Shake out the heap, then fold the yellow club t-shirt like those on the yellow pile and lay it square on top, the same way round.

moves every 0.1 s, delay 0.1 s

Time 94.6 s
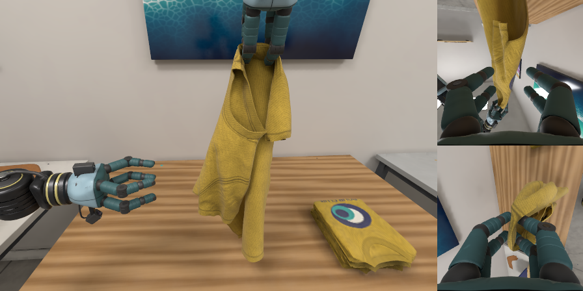C527 R517500338504582557496557418000t519496632i519511632m481506632r481492633e558498259 L464561331595509529471500596050t519533631i519467631m481467631r481533631e374557248 E503527

hold
hold
hold
hold
hold
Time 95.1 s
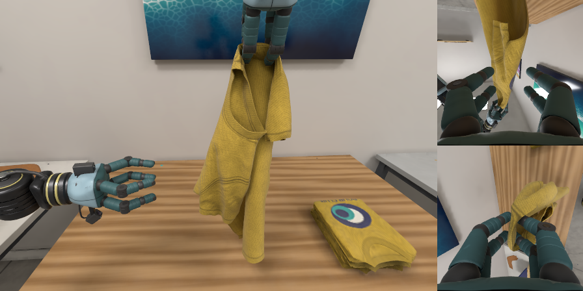C527 R517500338504582557496557418000t519496632i519511632m481506632r481492633e558498259 L464561331595509529471500596050t519533631i519467631m481467631r481533631e374557248 E503527

hold
hold
hold
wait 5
Re503495500 Le500496500
Re506490499 Le500493500
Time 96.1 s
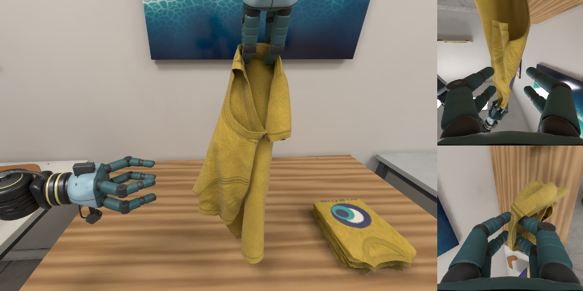C527 R517501338504582557496557418000t519496632i519511632m481506632r481492633e558497259 L464561331595509529471500596050t519533631i519467631m481467631r481533631e374557248 E503527

Re510486498 L501500498e500488500
Re512483498 Le500485500
R501501498e513480498 Le500482501
Re513477498 L501500499e500480502
Re513475498 Le501477503
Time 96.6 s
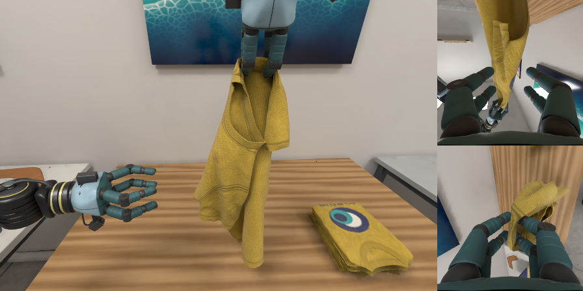C527 R517507338504582557496558418000t519496632i519511632m481506632r481492633e563497257 L464567331595508529471500596050t519533631i519467631m481467631r481533631e374558248 E503527

Re513474498 L501500499500500500500e501475503
Re513474499 Le501474504
Re512474500 Le501474505
Re511474500 Le501473506
Re510474500 Le501473507
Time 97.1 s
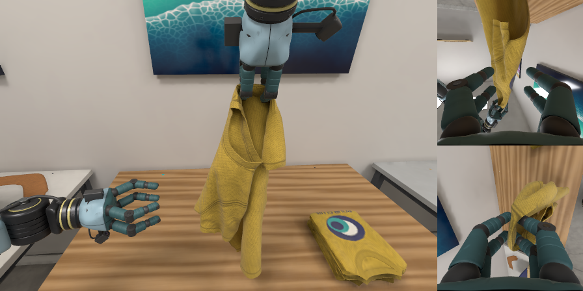C527 R517518338504582557496558418000t519496632i519511632m481506632r481492633e568497256 L464578331595508529471500596050t519533631i519467631m481467631r481533631e375558250 E503527

Re509474500 Le502473507
Re508474501 Le502473508
Re507474501 Le502473509
Re506475501 L501499499e502474509
R502498499e505479502 Le502478508
